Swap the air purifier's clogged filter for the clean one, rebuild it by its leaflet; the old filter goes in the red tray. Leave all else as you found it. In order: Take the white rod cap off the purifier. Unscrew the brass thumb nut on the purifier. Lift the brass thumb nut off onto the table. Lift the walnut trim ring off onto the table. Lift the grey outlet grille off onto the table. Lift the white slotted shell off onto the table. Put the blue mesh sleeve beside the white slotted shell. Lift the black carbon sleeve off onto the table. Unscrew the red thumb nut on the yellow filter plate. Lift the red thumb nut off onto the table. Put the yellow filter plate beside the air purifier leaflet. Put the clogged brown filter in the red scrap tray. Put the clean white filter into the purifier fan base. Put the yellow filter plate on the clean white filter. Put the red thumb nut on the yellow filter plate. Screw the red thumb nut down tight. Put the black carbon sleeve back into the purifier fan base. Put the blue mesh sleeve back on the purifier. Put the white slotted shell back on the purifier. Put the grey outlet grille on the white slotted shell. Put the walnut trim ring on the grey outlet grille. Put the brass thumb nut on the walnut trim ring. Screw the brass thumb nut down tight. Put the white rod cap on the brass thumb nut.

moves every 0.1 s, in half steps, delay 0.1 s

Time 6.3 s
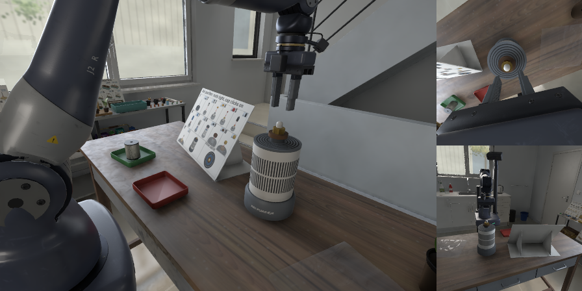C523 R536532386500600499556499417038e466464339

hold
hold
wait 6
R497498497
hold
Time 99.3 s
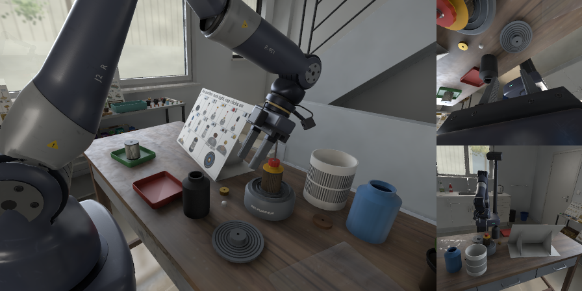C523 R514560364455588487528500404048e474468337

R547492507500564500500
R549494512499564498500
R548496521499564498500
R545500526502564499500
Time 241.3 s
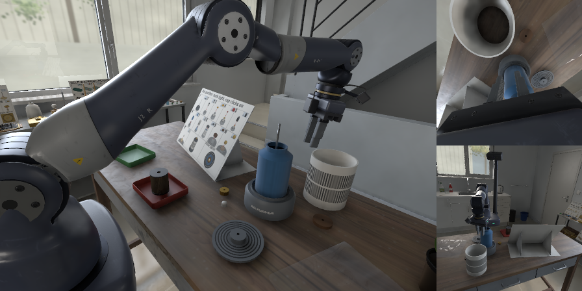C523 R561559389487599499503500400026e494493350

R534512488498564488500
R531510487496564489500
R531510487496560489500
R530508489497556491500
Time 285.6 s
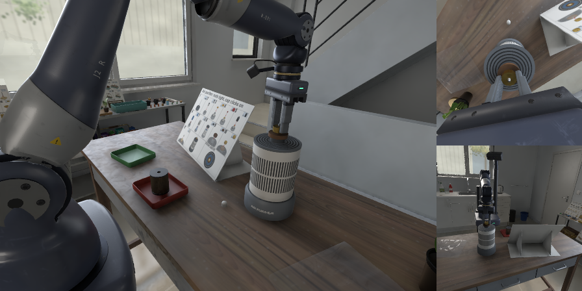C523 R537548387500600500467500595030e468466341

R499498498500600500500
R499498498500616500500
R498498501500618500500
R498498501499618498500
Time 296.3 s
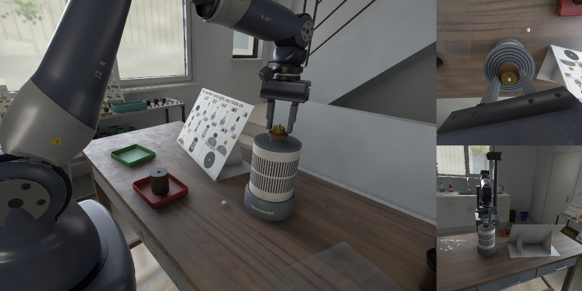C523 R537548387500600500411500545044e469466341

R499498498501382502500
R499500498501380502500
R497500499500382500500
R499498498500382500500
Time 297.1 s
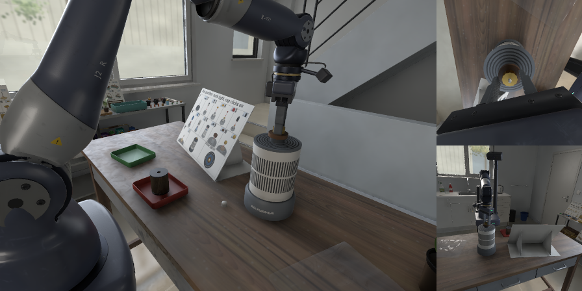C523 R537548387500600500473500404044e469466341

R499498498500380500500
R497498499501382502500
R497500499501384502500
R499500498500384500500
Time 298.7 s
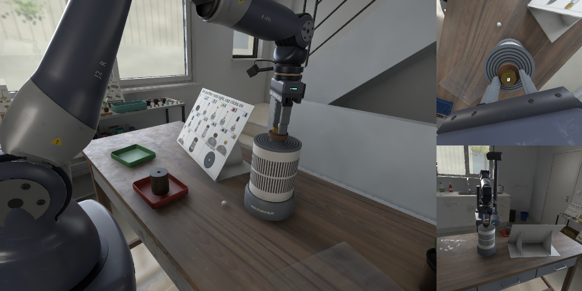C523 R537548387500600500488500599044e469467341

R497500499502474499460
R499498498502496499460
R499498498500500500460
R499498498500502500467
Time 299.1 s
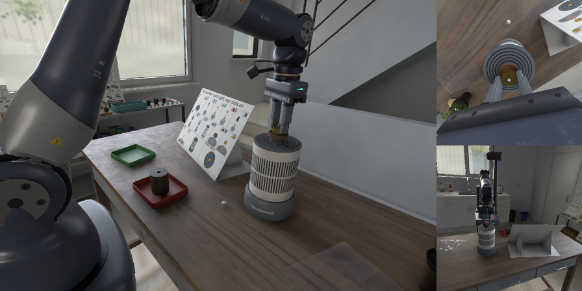C523 R537548387500600500467500594031e469466341

hold
hold
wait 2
R499498498500548500500
R499498498500598500500
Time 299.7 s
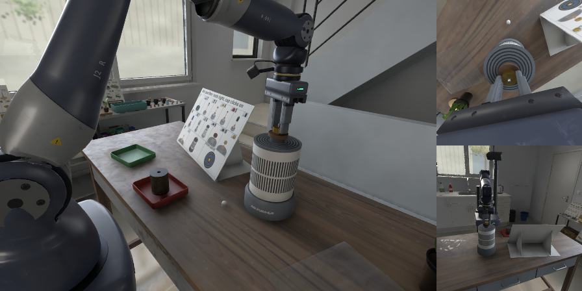C523 R537548387500600500468500595031e469466341

R499498498500618500500
R500498500499618498500
R500498500499618498500
R500498500499618498500
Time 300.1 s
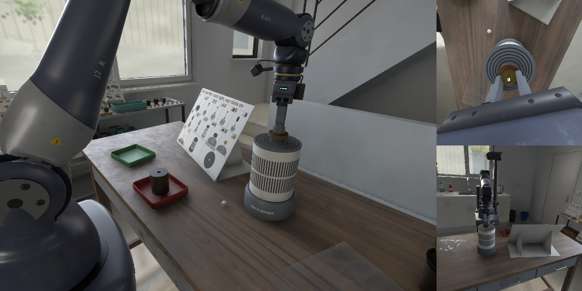C523 R537548387500600500545500589031e469466341

R500498500500620500500
R500498500500618500500
R500498500499616498500
R500498500499618498500
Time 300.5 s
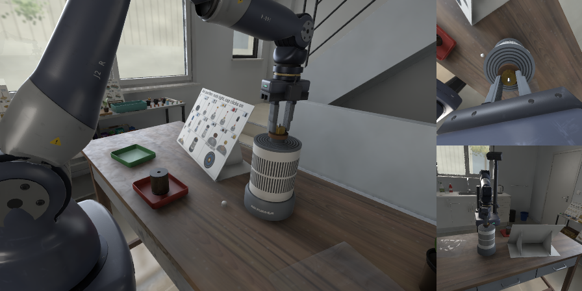C523 R537548387500600500598500521031e469466341

R500498500501618497500
R500498500501618497500
R500498500501618497500
R500498500499616498500
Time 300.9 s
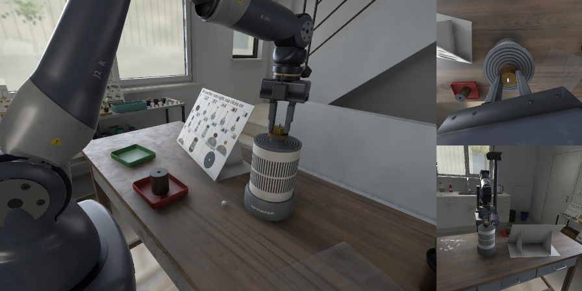C523 R536548387500600500578500437030e469466341

R499498498500616500500
R499498498499618498500
R500498500499620498500
R500498500499618498500
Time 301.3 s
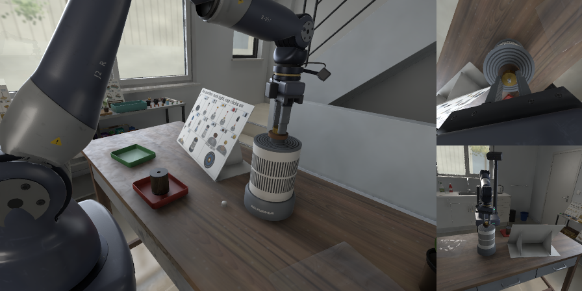C523 R537548387500600500501500400030e469466341

R500498500499616498500
R500498500499618498500
R500498500499618498500
R500498500499618498500
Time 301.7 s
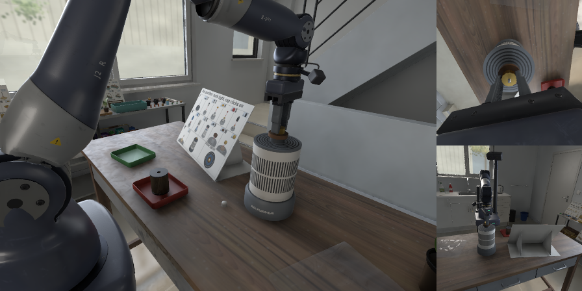C523 R537548387500600500417500444030e469466341

R500498500499620498500
R500498500499620498500
R500498500499618498500
R500498500499610498500
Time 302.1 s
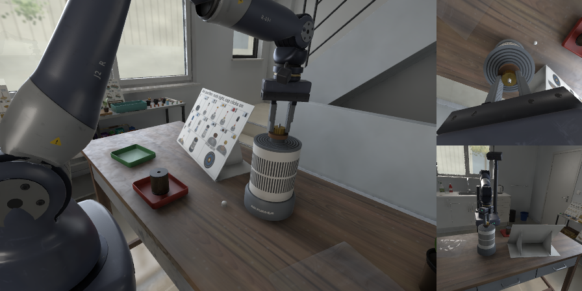C523 R537548387500600500402500519030e469466341

R500498500499568498500
R500498500499524498500
hold
hold
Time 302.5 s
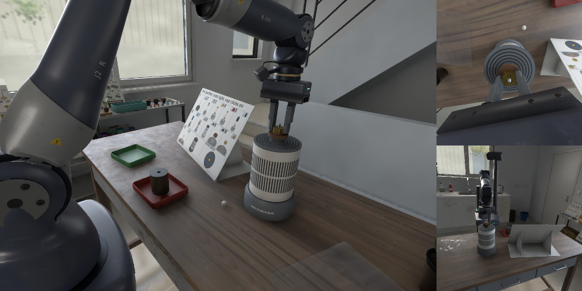C523 R536548387499600500425499566030e469466341

R500498500499498498514
hold
hold
R499500498500500500500
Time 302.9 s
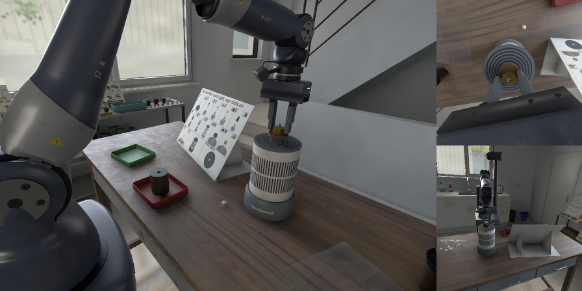C523 R537548387500600500425500566040e469466341

R499500498500492500500
R499498498500450500500
R499498498500406500500
R499498496500388500500
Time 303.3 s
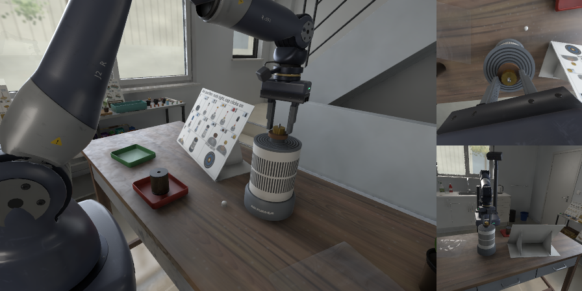C523 R537548387500600500415500553044e469467341

R497500497501382502500
R497500499501382502500
R499498498500382500500
R499498498500382500500
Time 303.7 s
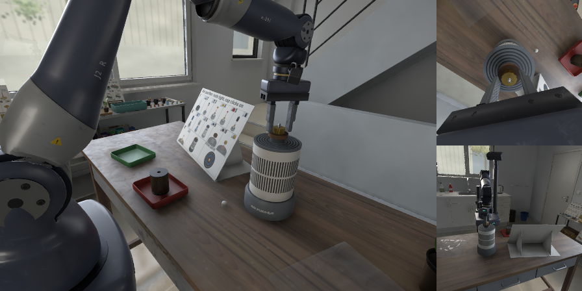C523 R537548387500600500405500470044e469466341

R499498498501384502500
R499498498501384502500
R499498498501382502500
R499500498500380500500
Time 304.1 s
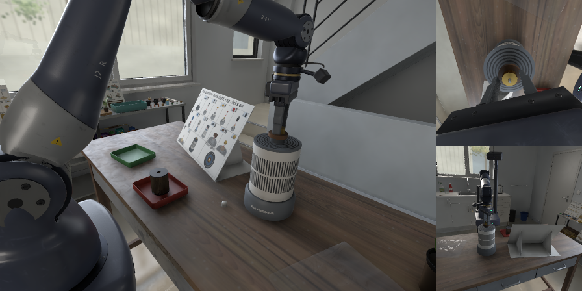C523 R537548387500600500473500404044e469466341

R499500498500380500500
R497498499500384500500
R499498498501384502500
R499498498501382502500
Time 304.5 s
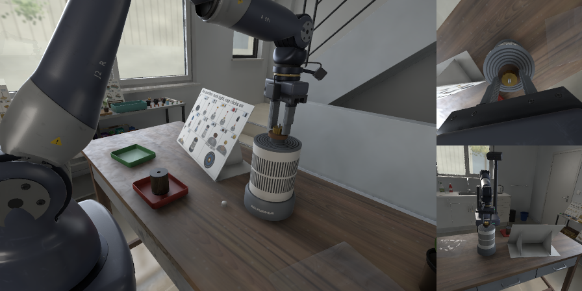C523 R537548387500600500548500412044e468466341

R499498498500382500500
R497498499500382500500
R499500498500382500500
R499500498500382500500
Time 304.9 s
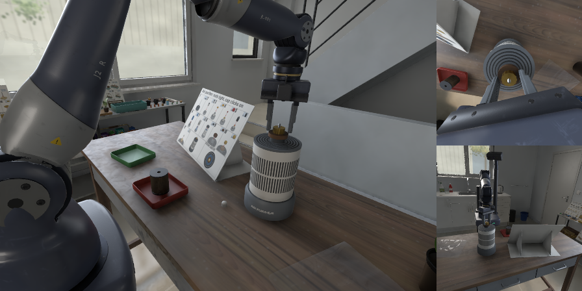C523 R537548387500600500598500482044e469466341

R499498498500382500500
R499498498501382502500
R499498498501384502500
R499500498500382500500
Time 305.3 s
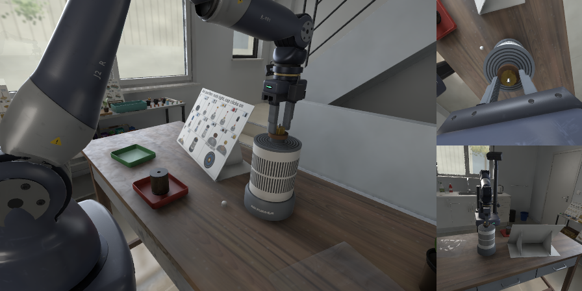C523 R537548387500600500576500565044e469466341

R497498499500384500500
R497498499500382500500
R499498498500390500500
R499500498500430500500
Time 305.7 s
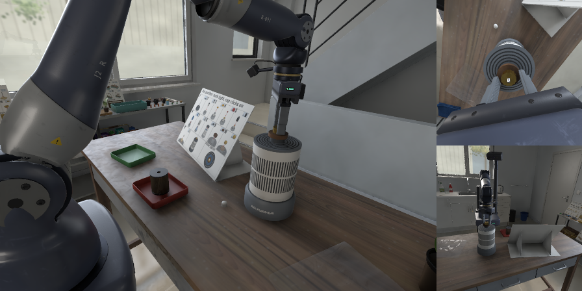C523 R537548387500600500498500600044e469466341

R499500498500476500460
R499498498500498500460
R499498498500502500460
hold
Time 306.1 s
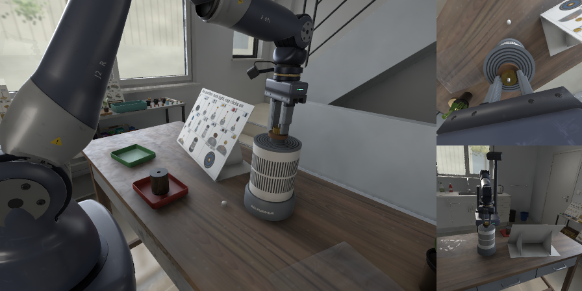C523 R537548387500600499467501595031e469466341

hold
hold
R497498499502548499500
R497498499502598499500
R497498499500618500500
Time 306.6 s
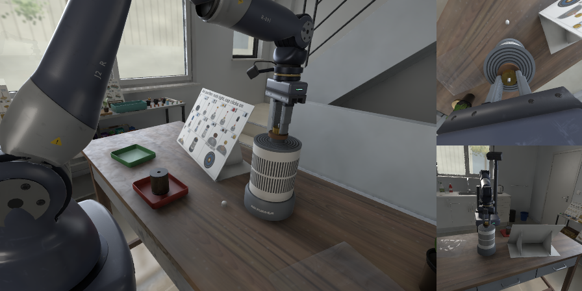C523 R537548387500600500481500598031e469466341

R497498499500618500500
R498498501500618500500
R498498501500618500500
R498498501499618498500
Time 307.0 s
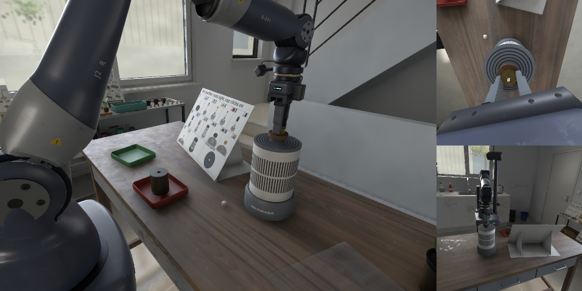C523 R537548387500600500572500569031e469466341

R498498501499618498500
R500498500502618499500
R500498500502618499500
R501498502499620498500
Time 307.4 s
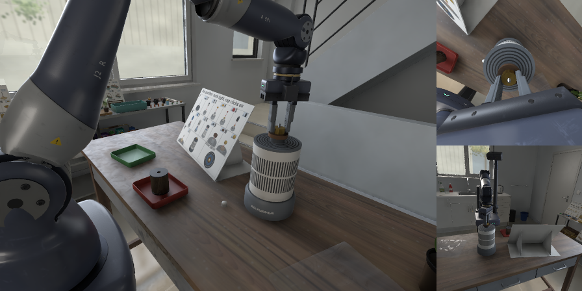C523 R537548387500600500600500499031e469466341

R501498502499618498500
R500498500501616497500
R500498500501616497500
R500498500501620497500
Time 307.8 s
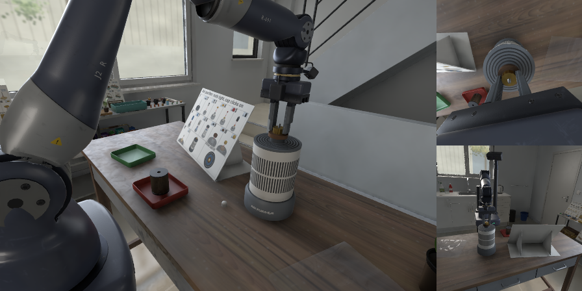C523 R537548387500600499562500421030e469467341

R500498500499618498500
R500498500499618498500
R500498500499618498500
R500498500499620498500
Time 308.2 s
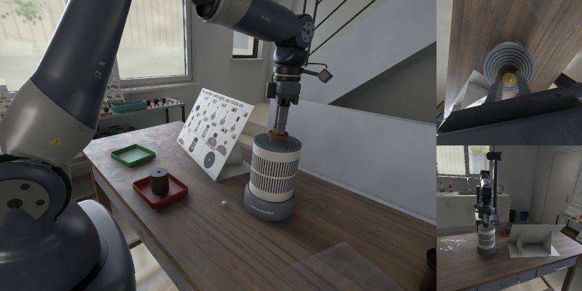C523 R537548387499600500478500402030e469467341

R500498500499618498500
R500498500499618498500
R500498500497618499500
R500498500499618498500
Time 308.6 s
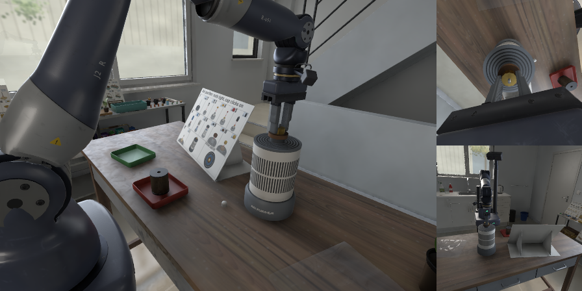C523 R537549387500600500410500456030e469466341

R500498500499610498500
R500498500500568500500
hold
hold
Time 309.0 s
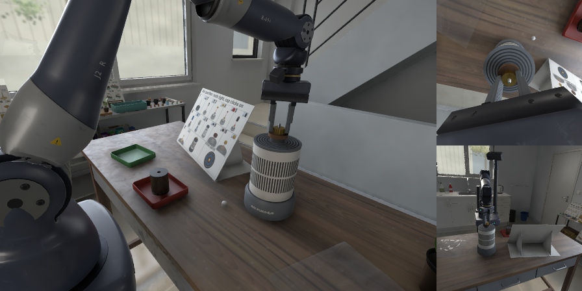C523 R537549387499600500404499527030e469467341

hold
R500498500499526498500
R500498500499546498500
R500498500502534499500
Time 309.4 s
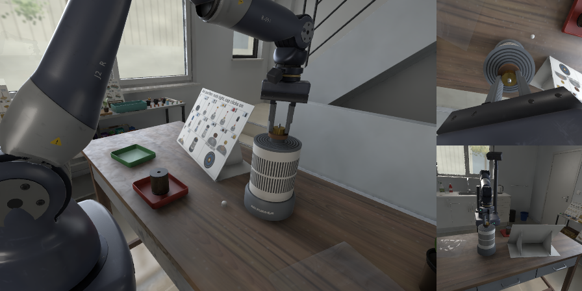C523 R537549387500600500408500540030e469467341

hold
hold
R499498498500526500500
R499498498500546500500
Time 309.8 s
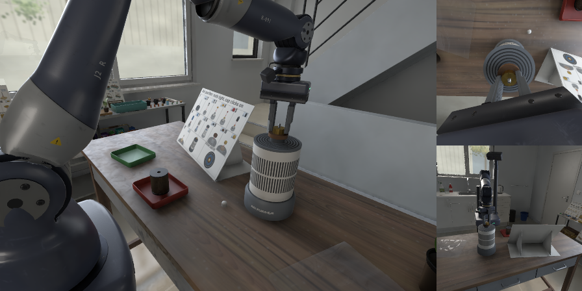C523 R537549387500600500412500548030e469466341

R499498498500534500500
hold
R499498498
hold
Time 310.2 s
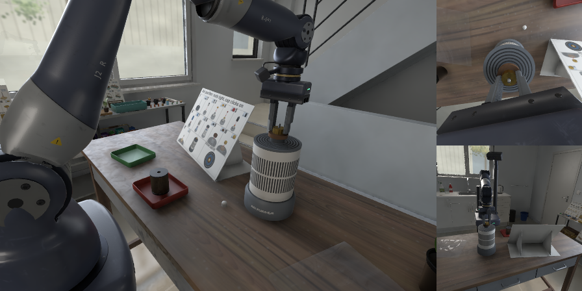C523 R537549387500600500423500564030e469466341

R499498498500504500518
hold
hold
hold
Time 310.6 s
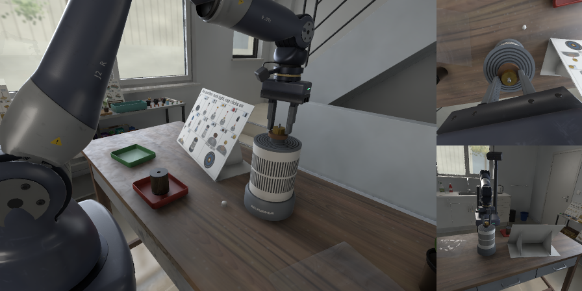C523 R537548387500600500424500565045e469467341

hold
hold
R497476497
R492456494500498500490
R473460488500482500500
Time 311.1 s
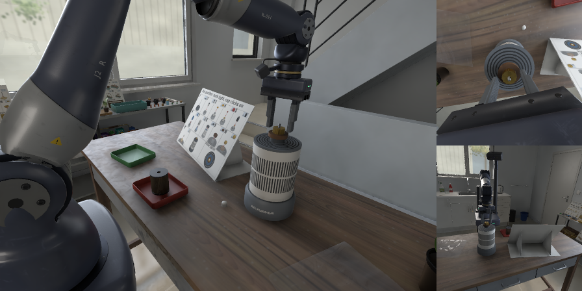C523 R536545387499600500424500566048e468466341

R455476482500464500500
R441494476500450500500
R434506475500440500500
R433518477500434500500
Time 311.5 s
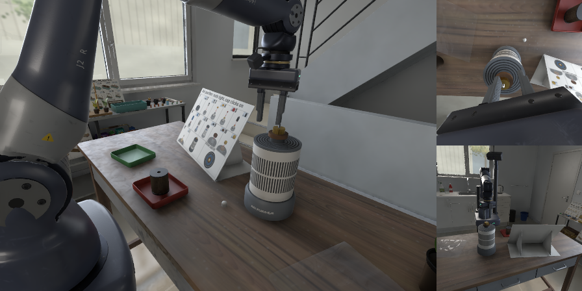C523 R526542383500600500409500541038e461461337

R435524483500434500500
R435532491501436502500
R439538496501434502500
R446546502500434500500
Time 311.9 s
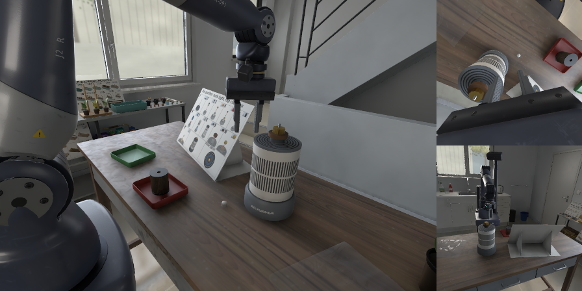C523 R512548380500600500400500492038e451457332

R453552506500436500500
R465558508501436502500
R475564507501436502500
R483570506500434500500
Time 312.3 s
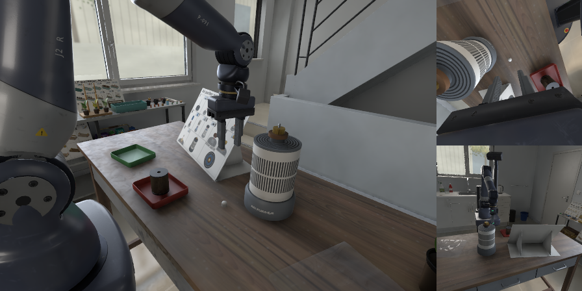C523 R503560382500600500416500446038e449456333

R489570504500434500500
R495570504500434500500
R499570503501436502500
R503570503501434502500
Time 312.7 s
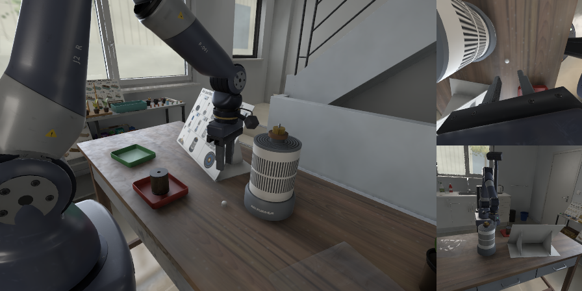C523 R501576383500600499452500412038e454459339

R505570502502436499500
R503566503502440499500
R503562501500444500500
R503550501500464500500
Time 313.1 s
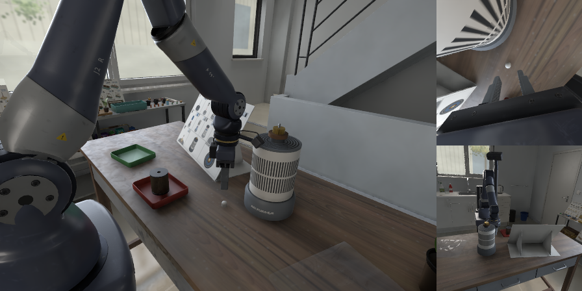C523 R502591384500600500497500400038e462465346

R503536501500484500500
R500518500
hold
hold
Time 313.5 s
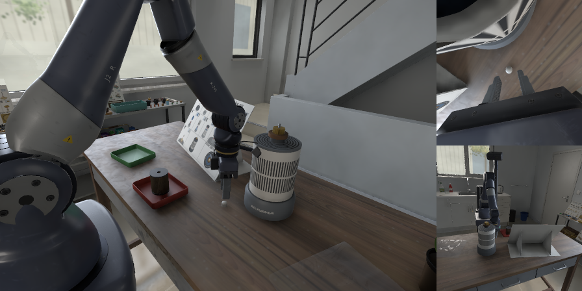C523 R502598384500600499509499400038e467470351

hold
hold
R500516500
R500534500
R502544499
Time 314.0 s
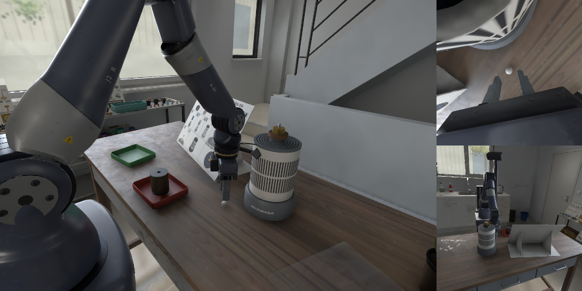C523 R502600384500600500509500400038e467470351

R501540497
R499530498
R499518498
R499508498
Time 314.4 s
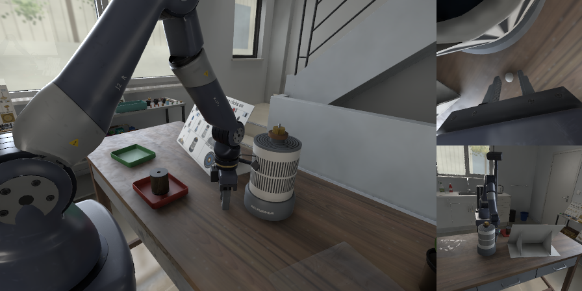C523 R502608384500600499509499400038e472475356

hold
hold
R499498498502500499462
hold
R499500498500500500500
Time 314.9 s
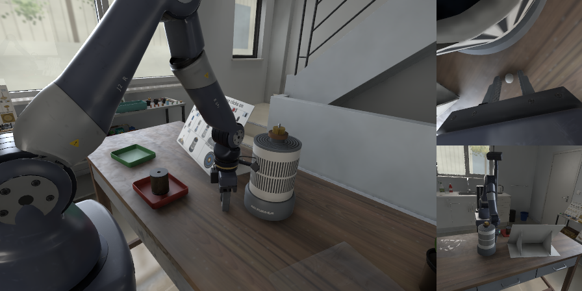C523 R502609384500600500509500400037e472476356

hold
hold
hold
hold
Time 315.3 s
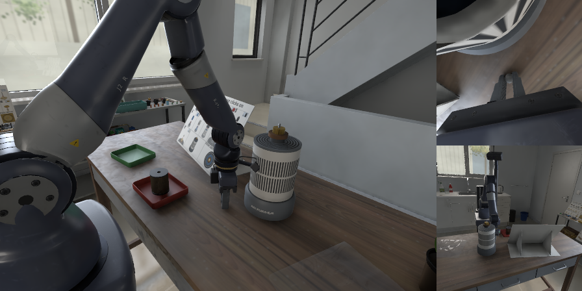C523 R502609384500600500509500400016e472476356

hold
R497474499
R497448497500498500500
R492422490500492500500
R490404484500486500500
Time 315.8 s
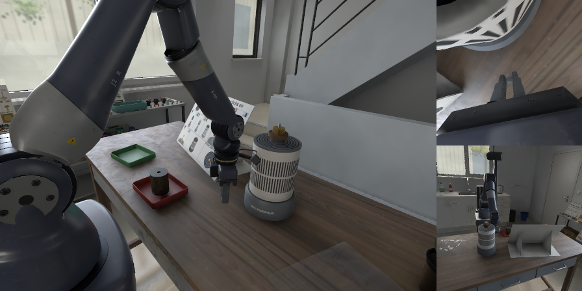C523 R502601384500600500511500401016e469472353

R498396482500482500500
R507396485500482500500
R519396489498482501500
R527396493498480501500
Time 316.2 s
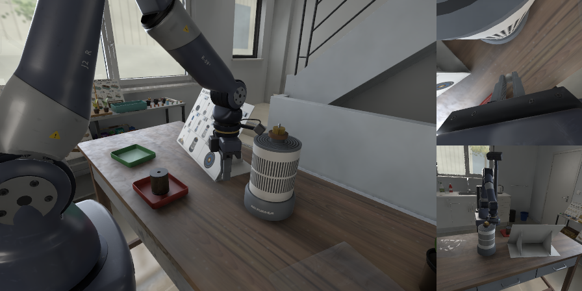C523 R502579381501600500523500403016e458462342

R535400496500480500500
R542402498500482500500
R551406501498482501500
R560412507498480501500
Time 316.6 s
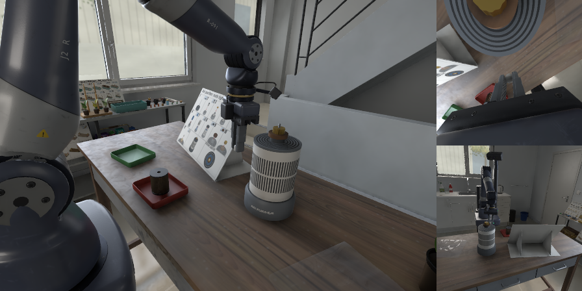C523 R510557380500600500537500407016e452457334

R570422513500480500500
R579434519500482500500
R584450521500482500500
R582468522500484500500
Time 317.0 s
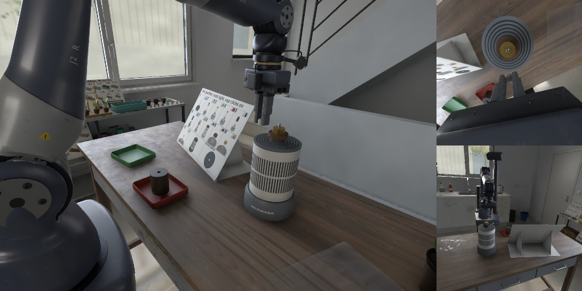C523 R526541384500600500550500414016e457459335

R558494515500490500500
R532514508
R511514502
hold
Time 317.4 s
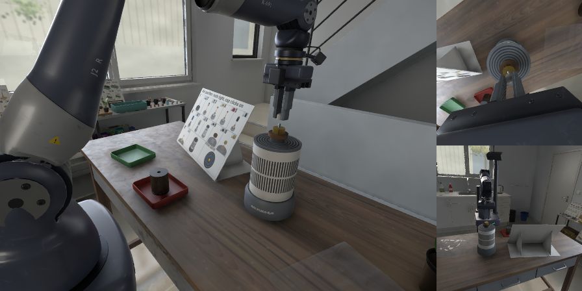C523 R537540387500600500556500417016e467465340

hold
hold
R499500498
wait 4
R497508499
R497516499
